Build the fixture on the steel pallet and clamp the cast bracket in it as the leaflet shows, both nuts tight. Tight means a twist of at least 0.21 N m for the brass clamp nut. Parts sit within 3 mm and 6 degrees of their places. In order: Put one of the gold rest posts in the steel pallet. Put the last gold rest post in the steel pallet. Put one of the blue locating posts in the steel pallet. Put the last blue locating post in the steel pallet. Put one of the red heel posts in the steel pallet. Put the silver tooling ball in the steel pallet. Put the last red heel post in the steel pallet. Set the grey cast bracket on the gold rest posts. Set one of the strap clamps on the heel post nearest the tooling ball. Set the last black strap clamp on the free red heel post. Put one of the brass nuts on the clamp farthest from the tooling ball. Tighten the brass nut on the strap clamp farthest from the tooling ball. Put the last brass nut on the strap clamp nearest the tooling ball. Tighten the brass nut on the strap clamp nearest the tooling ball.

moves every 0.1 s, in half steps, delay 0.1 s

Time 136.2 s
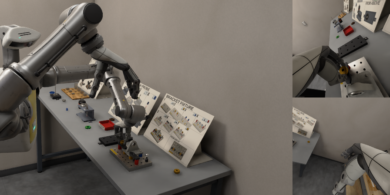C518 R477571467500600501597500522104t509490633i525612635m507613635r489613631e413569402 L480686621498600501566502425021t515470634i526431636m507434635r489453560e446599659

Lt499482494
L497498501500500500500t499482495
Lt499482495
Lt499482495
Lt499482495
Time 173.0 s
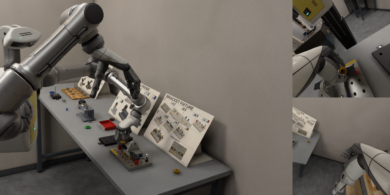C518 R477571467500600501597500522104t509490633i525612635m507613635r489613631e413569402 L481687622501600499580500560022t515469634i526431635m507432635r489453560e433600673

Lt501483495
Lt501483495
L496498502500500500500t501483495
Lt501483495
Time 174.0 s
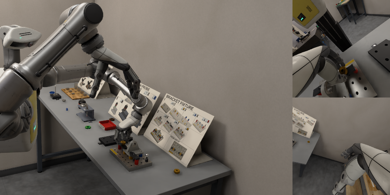C518 R477571467500600501597500522104t509490633i525612635m507613635r489613631e413569402 L480687622500600500584500555025t515472635i526430635m507431636r489453560e435600671

L498500503500434500500i500498500m500499500e465494533
L498500503500408500500t500502500i500497500m500497500
L498498503499396497500i500498500e435474553
L496498502499392497500
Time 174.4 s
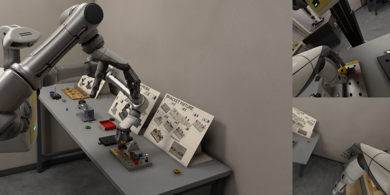C518 R477571467500600501597500522104t509490633i525612635m507613635r489613631e413569402 L480687622500600501555499583028t515472634i526428635m507429636r489453560e429598677

L496496502499392497500i500499500m500498500r500502504e438458540
L496498502498406499500m500498500r500503507
L497496501498436496500r500503507
L498498499498462496500t500499500i500499500r500501506e487468502
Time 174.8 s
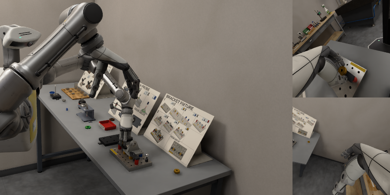C518 R477571467500600501598500522104t509490633i525612635m507613635r489613631e413569402 L480687622499600501480498598032t515474634i526426635m507426635r489456566e416588686

L500498500499474497500r500500504
L499498502498476499500
L497498501500476500500
L497498501501476498500r500500501
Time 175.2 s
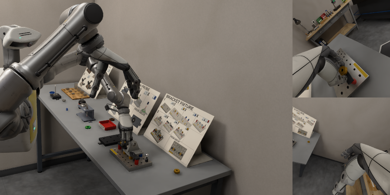C518 R477571467500600501598500522104t509490633i525612635m507613635r489613631e413569402 L480687622499600500461499592031t515473634i526426635m507425636r489456571e415582684

L499498502501476498500
L499498502501476498500e507472488
L493500496498474499500
L491500495498466499500
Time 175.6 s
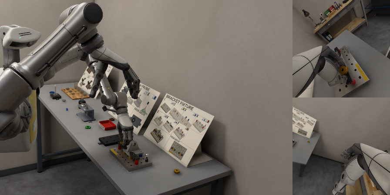C518 R477571467500600501597500522104t509490633i525612635m507613635r489613631e413569402 L481686622499600501445498584031t515473634i526426635m507426635r489456571e415578684

L495502501498458499500
L500500507499452497500
L500498504499450497500m500499500
L499500502501432498500
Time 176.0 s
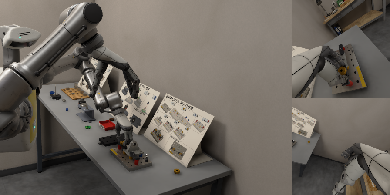C518 R477570468500600501597500522104t509490633i525612635m507613635r489613631e413569402 L480687622499600501426499567031t515473634i526426635m507426635r489456571e406593691

L500500500501410498500e490582506
L499498502499396497500
L499498502499394497500
L499498502501408498500e551550472
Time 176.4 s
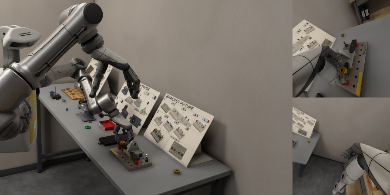C518 R477571467500600501598500522104t509490633i525612635m507613635r489613631e413569402 L480687622499600500401499515031t515473634i526426635m507425635r489456571e403608693

L500500500503428499500
L500498500504458500500
L497500501503482502500
hold
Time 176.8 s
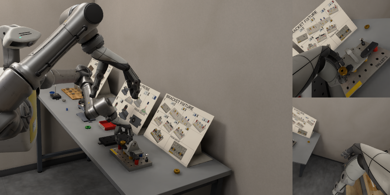C518 R477571467500600501597500522104t509490633i525612635m507613635r489613631e413569402 L481686622500600500407500463031t515473634i526426635m507425635r489456571e412617688

hold
hold
hold
L498500503
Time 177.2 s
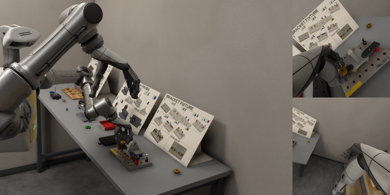C518 R477571467500600501597500522104t509490633i525612635m507613635r489613631e413569402 L480687622499600500407500462031t515473634i526426635m507425635r489456571e412617688

L498500503
hold
hold
L497500501498502499500t501497500i500502500m500503500
Lt501495500i500504500m500505500
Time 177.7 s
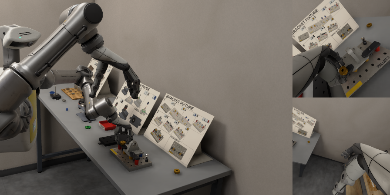C518 R477571467500600501598500522104t509490633i525612635m507613635r489613631e413569402 L480687622499600500407499462031t515473634i526426635m507425635r489456571e412617688

Lt501495500m500505500
L497498501501504498500t500501500i500504501m500505500
L499498502501514498500t500501500i500504501m500505500
L499498502500528500500t500496499i500501500m500501499
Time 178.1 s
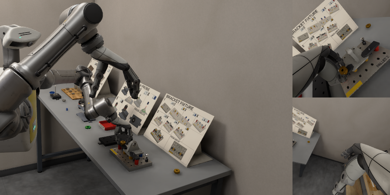C518 R477571467500600501597500522104t509490633i525612635m507613635r489613631e413569402 L480687622500600500406500465025t515472635i526429636m507431636r489456571e411617688

L497500501499560502500t501488497i499502498m500503498r500500498
L496500500497590501500t502482495i499505497m500505497r500500497e448448530
L496498500498608499500t501486496i499505498m500505498r500500497
L497498501498608499500t501486497i499507499m500506498r500500497
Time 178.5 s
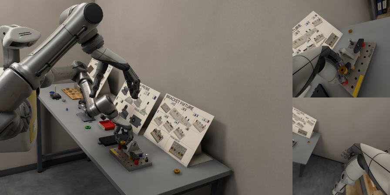C518 R477571467500600501597500522104t509490633i525612635m507613635r489613631e413569402 L480687622499600501401499512022t516468634i526429635m507431635r489456569e404611692

L498498499497592501500t501485496i499509498m500508497r500500497e509422496
L498496499496572500500t501485496r500500497
L496498495497562501500t501485496r500500497e556402463
L494498494497556501500t501485495r500499497e579378439
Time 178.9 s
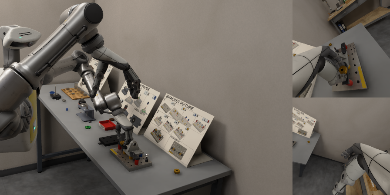C518 R477571468500600501598500522104t509490633i525612635m507613635r489613631e413569402 L481687622500600500431500572022t515468634i526429635m507431635r489456565e407591690

L499498502500544500500t501484495r500499497e579384430
L501498503503534499500t501484496r500499497
L498496499504530500500t501485496
L495496497501532503500t500485496i498510497r500499498
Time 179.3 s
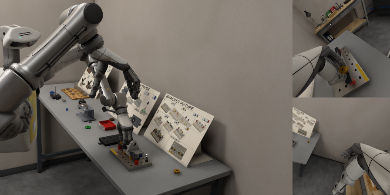C518 R477571467500600501597500522104t509490633i525612635m507613635r489613631e413569402 L481687622501600500450501587022t516468634i526429635m507431635r489455562e416577682

L495498501501534503500t501484496i498508498r499498499
L495498501499534502500t501485496i499507498m500506498
L496498500502544501500t500489497i499507498m500506498e514542499
L496498500502572501500t500488497i499508498m500507498
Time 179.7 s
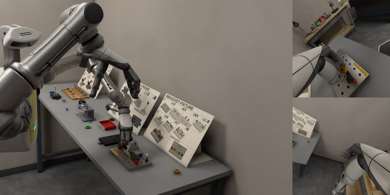C518 R477571467500600501598500522104t509490633i525612635m507613635r489613631e413569402 L481687622500600500477500597022t516468634i526429635m507430635r488453560e415589686

L496498500499598502500t500486496i498509497m500508497e554552471
L496498500499610502500t500485495
L496498500500610500500t500484496m500508497
L496498500502610501500t500484495e578528437
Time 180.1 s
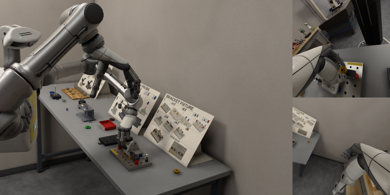C518 R478571467500600501598500522104t509490633i525612635m507613635r489613631e413569402 L481687622500600499540500592022t515468634i525430635m506431635r488453560e424596681

L495498501502604501500t500484495
L496498502503590502500t500484495
L496498502504564500500t500483495i499507498e540506459
L496498502504534500500t500483495
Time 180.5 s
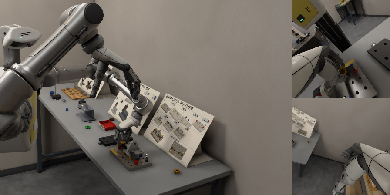C518 R477571467500600501597500522104t509490633i525612635m507613635r489613631e413569402 L481687622500600499591501542022t515469634i525430635m506432635r488453560e438601669

Lt500483495
Lt500483495m500506498
Lt500483495
L497498501500500500500t500483495
Lt500483495
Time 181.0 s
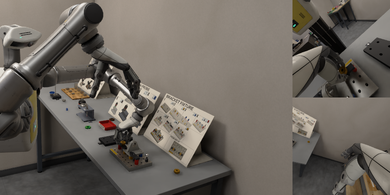C518 R477571467500600501597500522104t509490633i525612635m507613635r489613631e413569402 L481687622499600500593501537022t515469634i525430635m506432635r488453560e439601668

Lt500483495
Lt500483495
Lt500488497i499505499m500504498
L496498502t500497500i500501500m500501500
L495498504501496498500t500501500i500499500m500499500
L495498504502488497500
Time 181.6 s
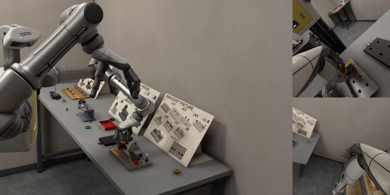C518 R477571467500600501597500522104t509490633i525612635m507613635r489613631e413569402 L480687622499600500592501538024t515471635i525430635m506431635r488453560e439601668

L498498503501472498500i500499500m500499500
L498498503500440500500t500500499i500498500m500499500
Re497496501 L498500503500410500500t500502500i500497500m500497500e452490546
L497500505501394498500
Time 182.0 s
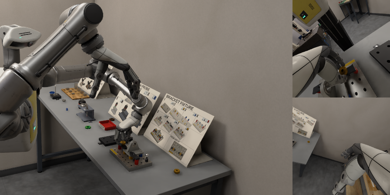C518 R477571467500600501597500522104t509490633i525612635m507613635r489613631e413569402 L481687622499600500571500571028t515472634i525427635m506429635r488453560e433600674

L495498504501390498500t500502500i500499500e433476556
L496496502498390499500t500501500m500497500r500502505
L499496502497394498500r501503507e434460543
L499498502498402496500r501502507
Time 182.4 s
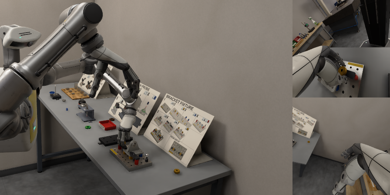C518 R477571467500600501597500522104t509490633i525612635m507613635r489613631e413569402 L480687622499600501511499599031t515474634i525426635m506426635r489455563e422596682

L499500502499412497500t500499500i500499500r500501505e469436510
L497498501499428497500r500500504
L497496501498448496500m501500500e507434481
L497496498498462496500r500500501e501464491
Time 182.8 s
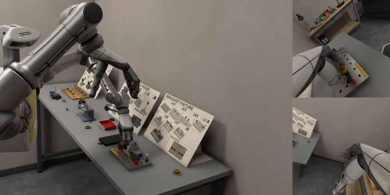C518 R477571467500600501598500522104t509490633i525612635m507613635r489613631e413569402 L481687623499600501451499587032t515473634i525425635m506425635r489456570e416580684

L495498497498470499500
L491498495498472499500
L496500500499470497500
L498500503499468497500m499499500
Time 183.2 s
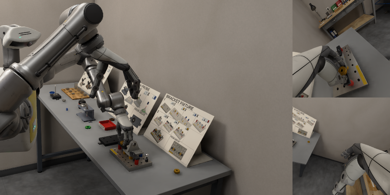C518 R477571467500600501597500522104t509490633i525612635m507613635r489613631e413569402 L480687622499600500434499575031t515473634i525425635m507426635r489456571e409588689

L499500502498464499500m499499500
L500500500500452500500
L500498500501450498500r500500501
L497498501499468497500
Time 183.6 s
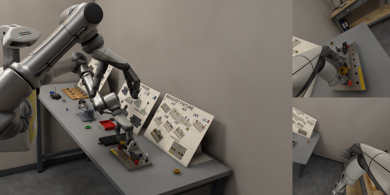C518 R477571467500600501598500522104t509490633i525612635m507613635r489613631e413569402 L480687622499600500416499554032t515473634i525425635m506425635r489456571e403598693

hold
hold
hold
hold
hold
